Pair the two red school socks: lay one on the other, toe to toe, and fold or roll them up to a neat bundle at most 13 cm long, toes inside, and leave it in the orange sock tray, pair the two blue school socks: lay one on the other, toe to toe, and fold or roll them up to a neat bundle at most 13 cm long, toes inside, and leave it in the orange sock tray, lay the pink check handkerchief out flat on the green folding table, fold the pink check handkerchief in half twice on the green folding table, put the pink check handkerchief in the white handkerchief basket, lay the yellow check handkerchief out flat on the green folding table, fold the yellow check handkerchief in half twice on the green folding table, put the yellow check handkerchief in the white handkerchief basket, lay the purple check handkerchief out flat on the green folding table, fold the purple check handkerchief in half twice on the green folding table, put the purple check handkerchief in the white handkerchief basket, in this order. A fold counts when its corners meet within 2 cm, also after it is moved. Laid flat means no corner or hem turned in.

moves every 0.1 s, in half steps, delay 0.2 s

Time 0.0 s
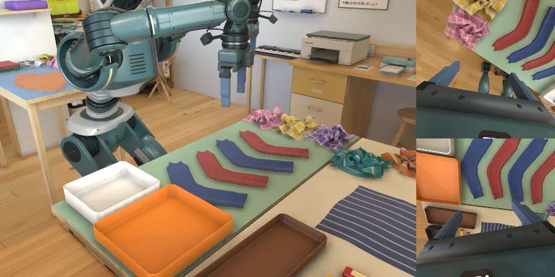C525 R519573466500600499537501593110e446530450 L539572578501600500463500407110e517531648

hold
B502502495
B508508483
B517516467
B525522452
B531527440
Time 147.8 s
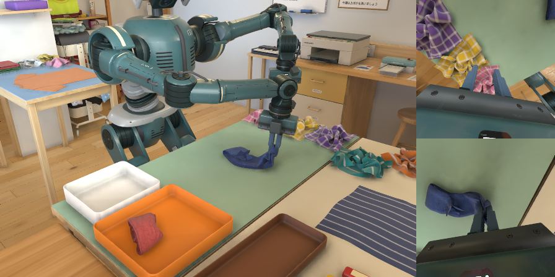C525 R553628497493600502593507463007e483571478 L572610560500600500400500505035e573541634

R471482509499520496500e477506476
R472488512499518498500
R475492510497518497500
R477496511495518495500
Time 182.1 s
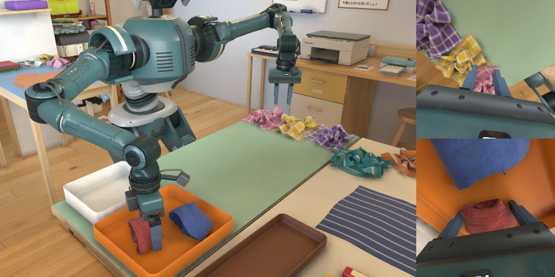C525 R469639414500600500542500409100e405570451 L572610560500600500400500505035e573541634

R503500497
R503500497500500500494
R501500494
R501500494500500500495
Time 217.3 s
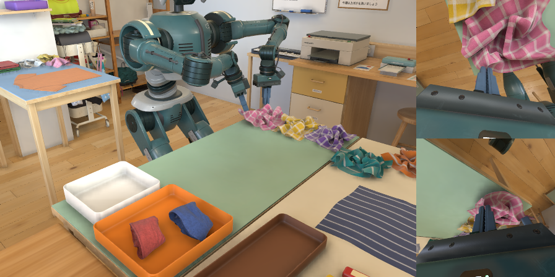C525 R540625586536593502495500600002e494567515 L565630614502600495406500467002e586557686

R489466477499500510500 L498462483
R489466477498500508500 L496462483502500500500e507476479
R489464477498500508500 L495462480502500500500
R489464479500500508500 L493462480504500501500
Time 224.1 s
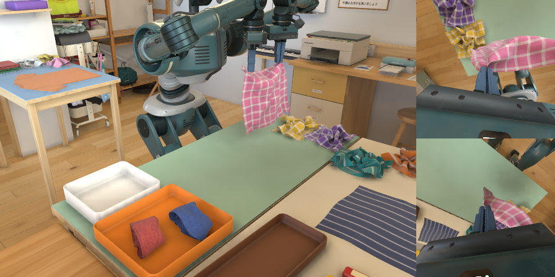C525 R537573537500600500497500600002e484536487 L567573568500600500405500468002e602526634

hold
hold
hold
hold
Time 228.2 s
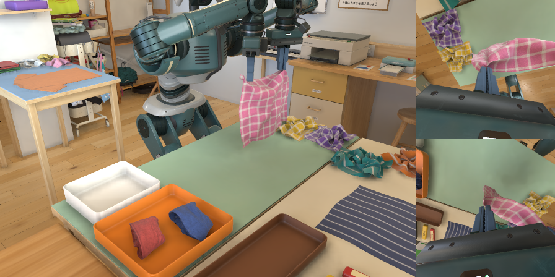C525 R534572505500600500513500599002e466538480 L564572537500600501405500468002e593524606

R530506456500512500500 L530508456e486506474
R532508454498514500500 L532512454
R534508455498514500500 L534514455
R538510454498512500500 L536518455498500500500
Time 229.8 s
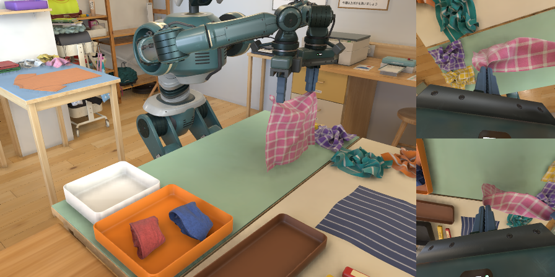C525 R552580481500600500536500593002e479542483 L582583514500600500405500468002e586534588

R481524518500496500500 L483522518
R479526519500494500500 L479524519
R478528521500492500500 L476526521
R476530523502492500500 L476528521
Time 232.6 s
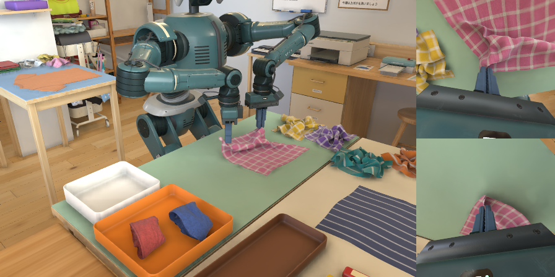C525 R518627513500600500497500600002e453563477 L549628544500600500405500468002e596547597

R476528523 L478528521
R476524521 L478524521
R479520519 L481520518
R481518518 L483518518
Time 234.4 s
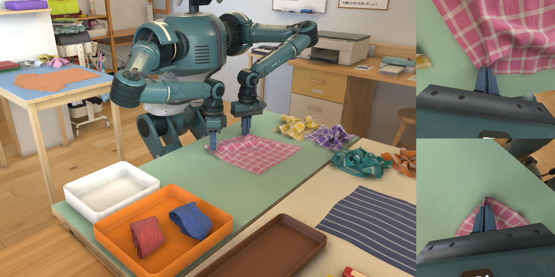C525 R506639524500600500497500600002e448570478 L538639555500600500405500468002e595553593

R493494502 L500494515502508500500
R491496502 L500496515502510500500
R491500502 L499498514500510500500
R493504504 L499502514500510500500
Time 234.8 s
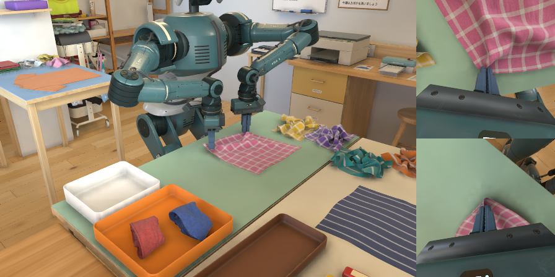C525 R505638525500600500497500600002e447570478 L538638557500600500404500474002e596552594

R493506504 L500506515500508500500
R493506504 L498508516500508500500
R495506505 L499508514500508500500
R495506503 L499508510500506498500
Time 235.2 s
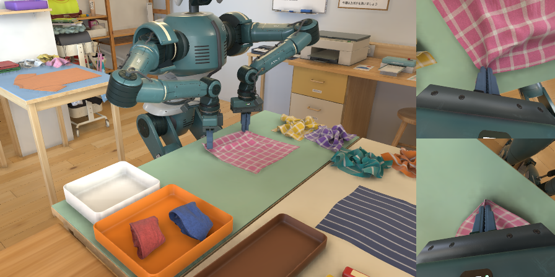C525 R503638525501600500497500600002e446570478 L538638560500600500402500480002e596552595

hold
L501502504
R499502498
hold
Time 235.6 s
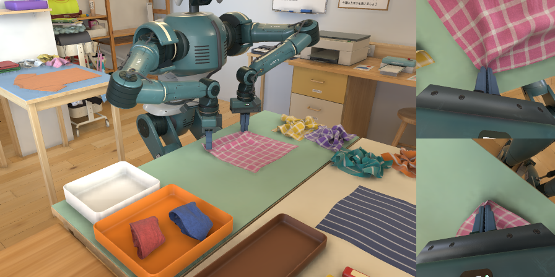C525 R503639526501600501497499600002e446571478 L537639562500600499401500484002e596552595

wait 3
R500500500 L500500500
R502498500500500502510 L498500500502500500510
R500498500500500502508 L498500500502500500507
hold
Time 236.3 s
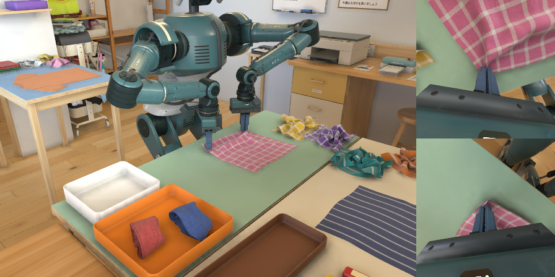C525 R503639527501600501497499600002e446571478 L537639562500600499401500484002e596552595

R500500500
R500500500500500500510 L500498500500500500511
hold
hold
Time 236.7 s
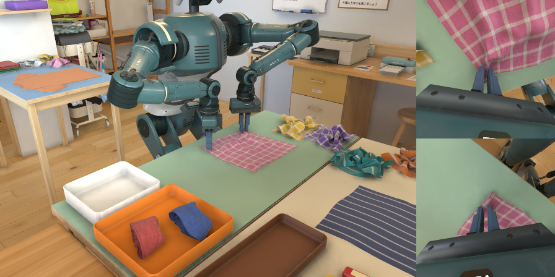C525 R503639527500600501497499600009e447571478 L537639562500600500401500484008e596552595

hold
R500500500500500500510 L500500500500500500510
hold
hold
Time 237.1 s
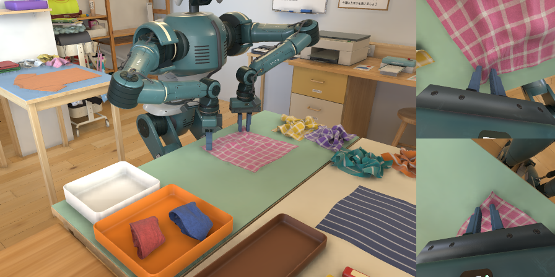C525 R503639527500600501497499600019e447571478 L537639562500600500401500484019e596552595

hold
R500500500500500500511 L500500500500500500511
L500498502
R498498500 L500498502500502500500
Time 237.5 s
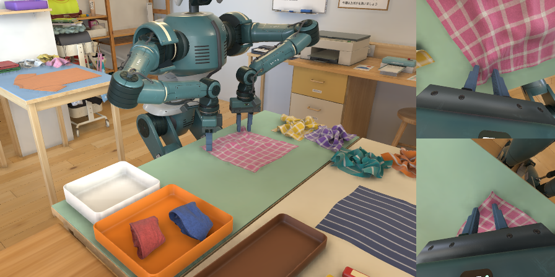C525 R503639527500600501497499600034e447571478 L537639562500600500401500484034e596552595

R498494500500500502500 L500494502500504500500
R498490501499500504500 L500492502500506500500
R498486501499500506500 L501486502500508500500
R498482501500500506500 L501482504500510500500
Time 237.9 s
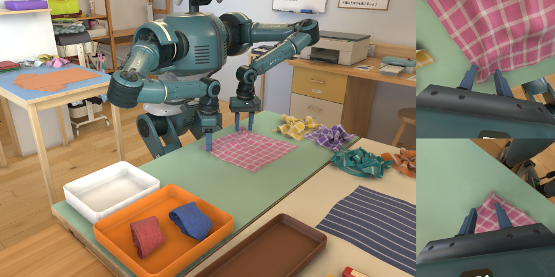C525 R502638527499600500497500600040e447570478 L537638562500600500401500486040e596552595

R498478501 L501476504500510500500
R500474502499500504500 L501474504500508500500
R497474503499500504500 L501474504500506500500e499476506
R497478503501498504500 L499478504500506500500
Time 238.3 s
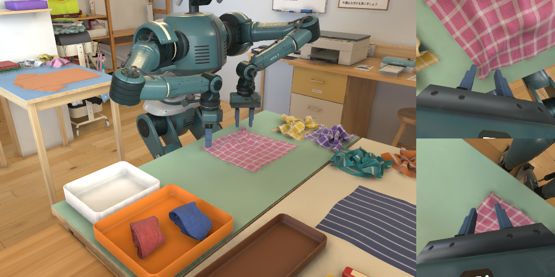C525 R502635527496600500497500600040e448569477 L537634563500600500400500492040e597549597

R498486501
R500496500500500502500 L500496502
hold
hold
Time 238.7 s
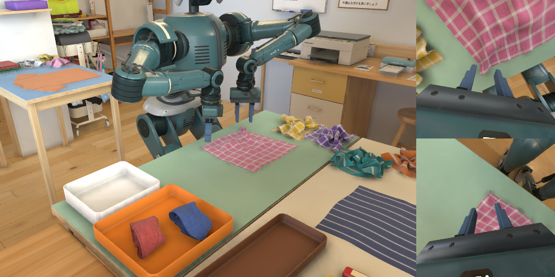C525 R501630527493600500496500600040e450567477 L537630564500600500400500497040e597545598

R500500500500508500500
R500500500500516500500
R500500500500524500500
R502500500498530500497
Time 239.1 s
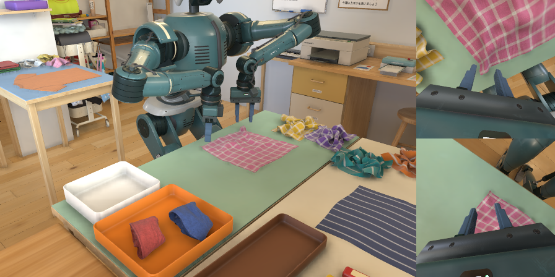C525 R501630527493600500500500600040e450567477 L537630564500600500400500497040e597545598

R502502500498534500500
R502502500500534500500
R502500500500536500500 L500500500500504500500
R500500500498536500500 L500500500500506500500
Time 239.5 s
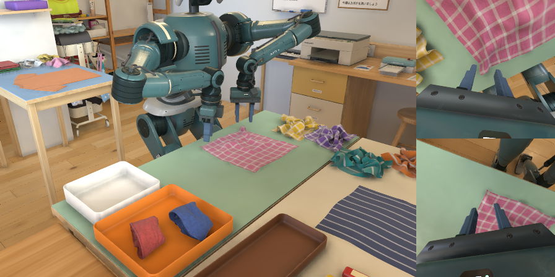C525 R502630527493600501523501597037e450567477 L537630564500600500400500496040e597545598

R500502500498536500500 L500500500500508500500
R502502500500536500500 L500500500500510500500
R502502500500536500500e498496500 L502500500500512500500
R500502500498536501500 L502502500500514500497
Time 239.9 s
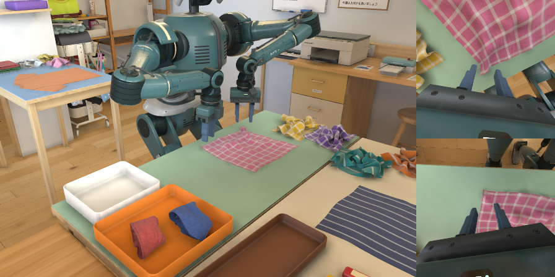C525 R502630527494600502549501587037e448568477 L537630564500600500400500501040e597545598

R500500502498534501500 L502502500500516500500
R501502502500534500497 L502500500500516500500
R502502500500536500500 L502500500500514500500
R500502500498538500500 L500500502500514500500
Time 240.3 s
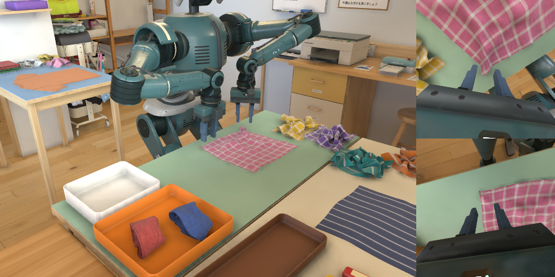C525 R502630528494600502568502573037e448568477 L537630564500600500401500511037e597545598

R500502500498536500500 L500502502500516500500
R500502500498536500500 L500502500500516500500
R500502500500536500500 L502502500500514500500
R500502502500534500500 L502502500500514500500
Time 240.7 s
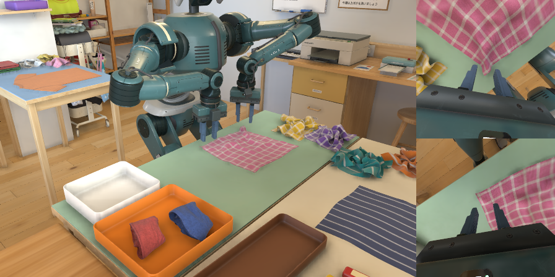C525 R502631528496600503587502549034e447569478 L537630564500600500403500524037e597545598

R501502502498532500500 L500502500500516500500
R501502502498532500500 L500500500500516500500
R500502502498534501500 L500502500500514500500
R500502502498534501500 L502502500498514500500
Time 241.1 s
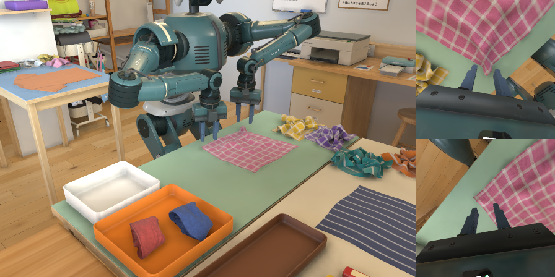C525 R502631528497600504596502528034e447571478 L538631564500600500406500533037e597546598

R500502502498534500500 L502502500500516500500
R500502502498534500500 L500502500500516500500
R500502502498534500500e500498500 L500502500500514500500e498494500
R500502502498532500500 L500502502500514500497
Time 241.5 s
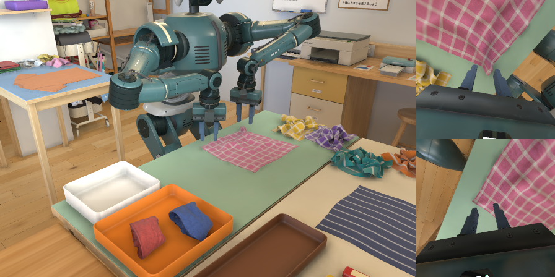C525 R502632529498600503600502499034e447572478 L538631564500600500411500545037e597546598

R500504502498532500500 L500502502500514500500
R499504504498534500500 L500504500500516500500
R499504504498534500500 L502504500500516500500
R498504501500532500500 L502504500500514500500
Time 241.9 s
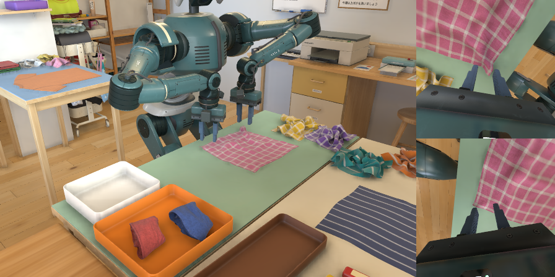C525 R502633529499600502597501474034e447572478 L538632565500600500416500555034e597545598

R498504501500532502500 L500504500500514500500
R500504502498534501500 L500504500500514502500
R500506502498534500500 L500506500500512502500
R500506502498532500500 L500506500500510500500
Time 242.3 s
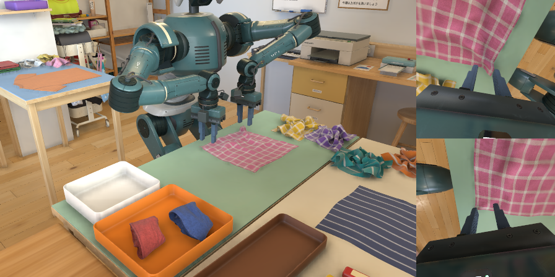C525 R502633529499600501587501451034e446574478 L538632565500600500423500564034e597546598

R500508502498524500500 L498512500
R500512502498516500500 L500518500
R498516501500508500500 L500522500
R498520501 L500522500
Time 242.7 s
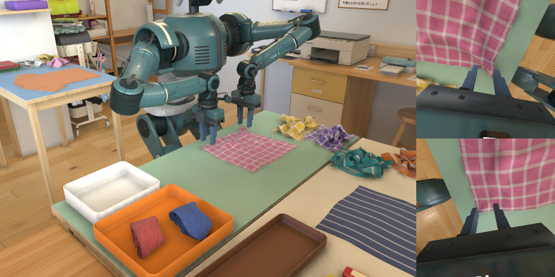C525 R502635530500600500575500433034e447576479 L538635565500600500427500568034e597547598

R500518500 L500518500
R500516500 L500514500
R500512500 L500512500
R500508500 L500510500
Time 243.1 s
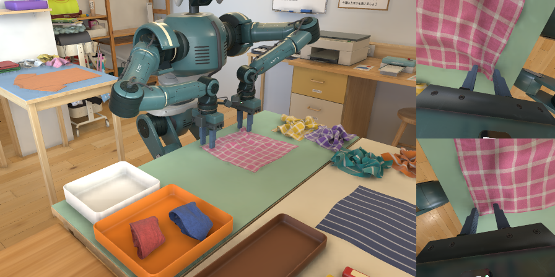C525 R502639530500600500573500432034e446578479 L538639565500600500427500568034e597550596

R500506500 L500506500
R500504500 L500504500
hold
hold
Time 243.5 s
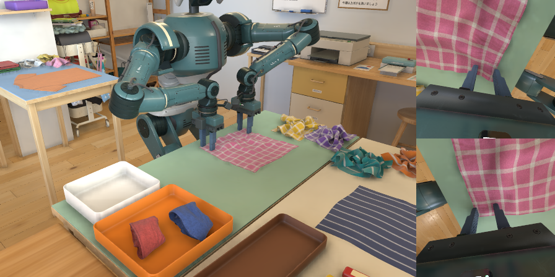C525 R502641530500600500573500432034e446579480 L538641565500600500427500568034e597551596

hold
L500502500
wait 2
R498502500 L501502502
R499502498 L501502504
R497502497 L502502509
R495502495 L505502512
R494502492 L507502514
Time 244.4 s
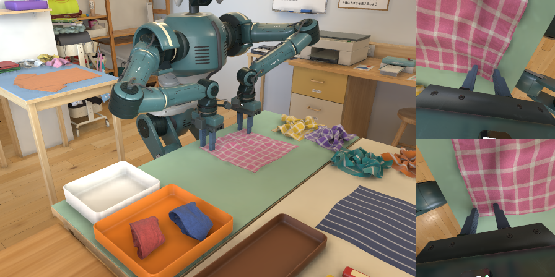C525 R502641530500600500573500432034e446579480 L538641565500600500427500568034e597552596

R493502494 L505502514e504494507
R495502495 L503502511
R497498497 L504498507
R499492498 L503492505
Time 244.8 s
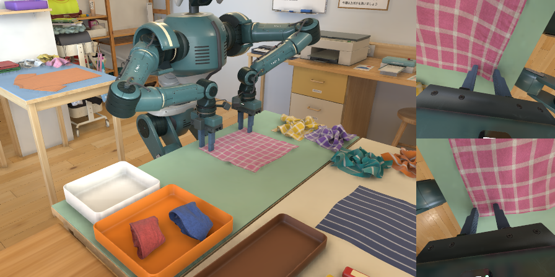C525 R500641529500600500573500432034e444578480 L539641568500600500427500568035e598551598

R500488498 L502486500
R502484499 L500484498
R502486499 L500484500
R502488499 L500488500
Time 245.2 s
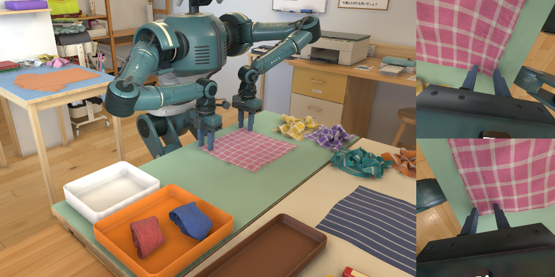C525 R500639528500600500573500432034e443577479 L539639569500600500427500568034e598550599

L500492500
hold
hold
hold
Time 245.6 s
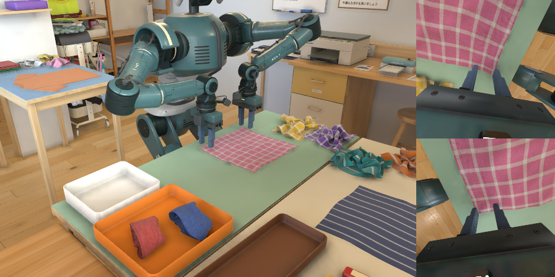C525 R500637528500600500573500432034e443576479 L540637568500600500427500568034e598548600

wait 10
R498504500 L498506500
R498510501 L498512500
R498514501 L498516500
R498514501 L498516500
R498514500e500498500 L498514501
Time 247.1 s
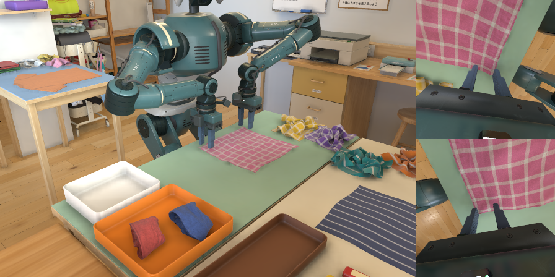C525 R500638528500600500573500432034e443576479 L539638569500600500427500568034e598549599

R498512500 L500512502
R500506500 L500508500
hold
hold
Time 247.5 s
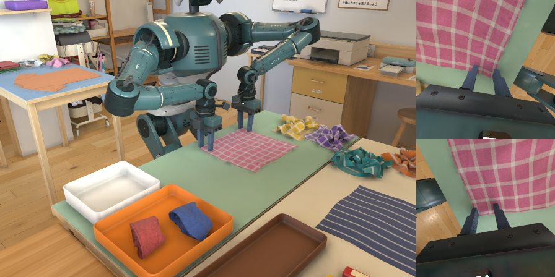C525 R500640528500600500573500432034e443577479 L539641569500600500427500568034e598551598

hold
R500502500500500500496 L500504498500500500496
R502502499500500500490 L503504497500500500490
R503502497500500500496 L502502499500500500495
R503502497500500500497 L502504499501500502497
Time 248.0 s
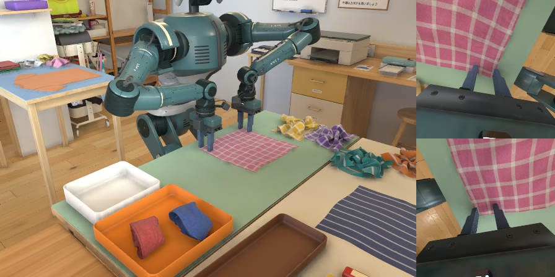C525 R500641528500600500573500432031e443577480 L539641568500600500427500568031e598551598

R503502495 L505504497
R503502495502500500493 L505504497500500500496
R503502495 L505504497
R503502497500500500497 L504504499500500500496
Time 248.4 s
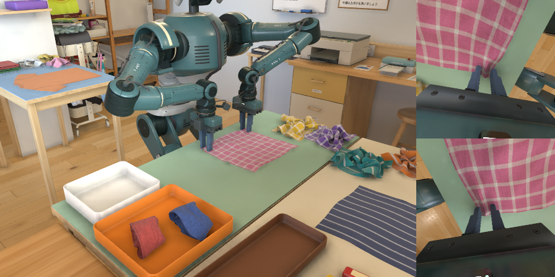C525 R500641528500600500573499432022e443577479 L540641568500600500427500568021e598551599

R505504497 L505504497
R505504497500502502496 L505504497502500500496
R505502495 L505504497
R503504495500500500497 L505504497500500500497
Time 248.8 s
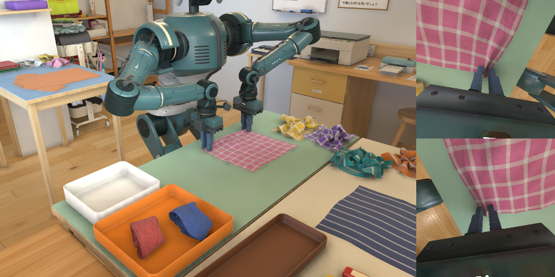C525 R501641527500600500573500432014e443577479 L540641567500600499427501568014e598551599

R503504497 L505504495
R503504497500500500495 L505504497500500500495
R503504495 L505504497
R503504495 L505504497
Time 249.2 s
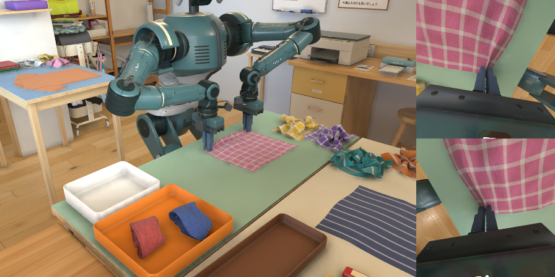C525 R502641526500600500573500432005e444577479 L541641567500600499427500568004e599551599

L505504497
hold
hold
hold
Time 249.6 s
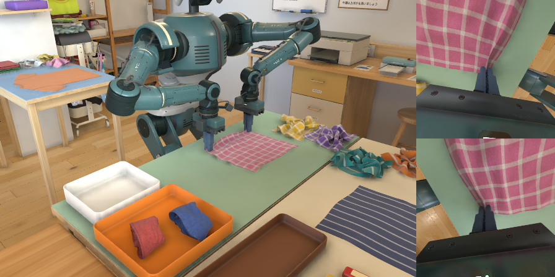C525 R502641526500600500573500432002e444576479 L541641566500600499427500568002e599551599

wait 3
R502498499 L502500499
R502492499 L505494497502500500500
R505486497502500500500 L505486497
R505482497 L503482497
R505480495501500502500 L503480495502500500500
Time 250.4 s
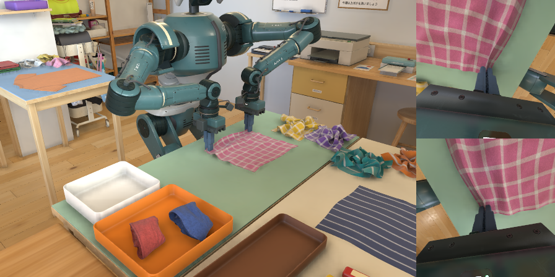C525 R503639525500600500573500432002e444576479 L542640566499600500427499568002e599550600

R506478493 L505478495501500502500
R508476492501500502500 L508476492501500502500
R511476490503500503500 L511474490501500502500e501478511
R513474489505500505500 L511472488505500503500
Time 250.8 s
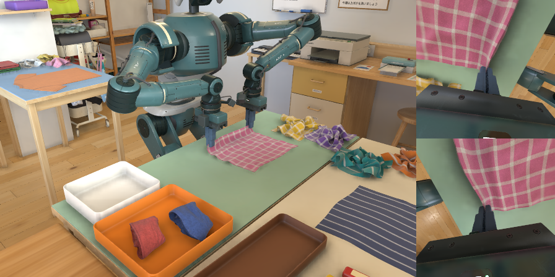C525 R504635524499600501573502432002e445574479 L543635565499600501427498568002e599548601

R516474487507500506500 L514472487507500506500
R518474486508500508500 L517474484508500508500
R518476484510500511500 L518476484508500510500
R519478482510500511500 L519478482508500510500
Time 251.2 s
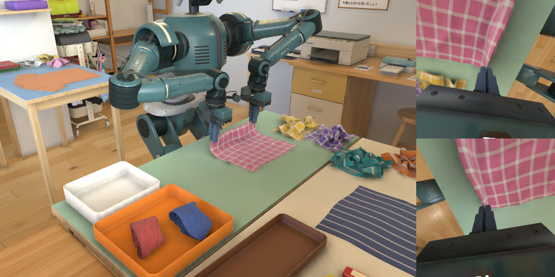C525 R507629522495600505573507432002e446572478 L546629562495600505427493568002e600544604

R519480480508500508500 L521480481510500511500
R521484481508500508500 L521484481510500509500
R521488481510500511500 L519488480510500509500
R521492481510500511500 L519490480510500511500
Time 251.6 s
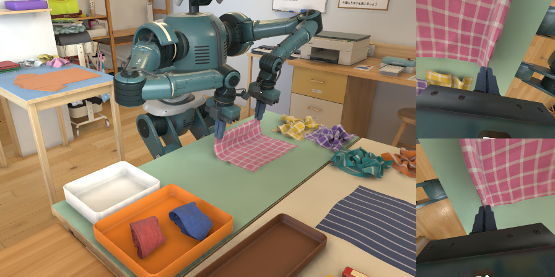C525 R511625518488599511572516433002e450570477 L550625559488599511428484568002e601544606

R519492480508500508500 L522492479510500511500
R522492479508500508500 L522494479508500510500
R522494479510500511500 L522494479508500508500
R521498481510500511500 L522496479510500509500
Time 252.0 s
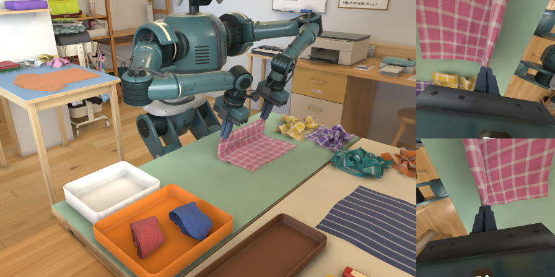C525 R515622514481596518570526434002e455569477 L554622554480596518430473566002e601547606

R522500479508500510500 L522500479510500511500e492510482
R522504479508500508500 L522504479508500510500
R524508479508500508500 L524508477508500508500
R522514479508500510500 L524514477508500508500
